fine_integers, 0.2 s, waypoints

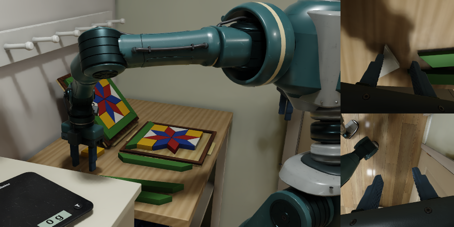R 301 -229 110, 0 1 -100, 88 -47 0, 52. L 376 489 48, 0 0 -100, -84 -54 0, 47. Base. Camera -564 813 567, 79 -51 -35, -53 -85 4
30073,-22904,10953,-26878,-16154,-78,5171,37633,48893,4803,27528,-15063,36,4710,0,0,0

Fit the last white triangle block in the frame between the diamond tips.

30085,-22911,10955,-26880,-16158,-77,5171,37359,50799,3403,27542,-15150,34,4710,-2,0,2
